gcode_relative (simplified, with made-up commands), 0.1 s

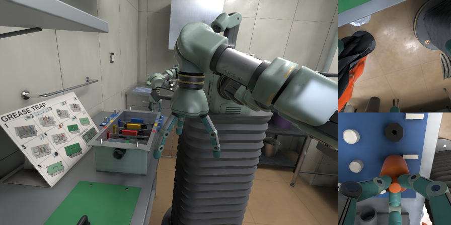R 327 -349 90, 0 0 -100, -77 64 0, 11, tips 0 -13 147, 12 7 146, -11 7 147. L 284 409 276, 0 0 -100, 0 -100 0, 142, tips 0 82 147, 71 -41 147, -71 -41 147. Base. Camera 382 790 492, -13 -94 -32, -99 11 7

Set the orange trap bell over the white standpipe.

T1 G91 G1 X0.5 Y0.4 Z6.4 A0.0 B0.0 C0.0 S0.0
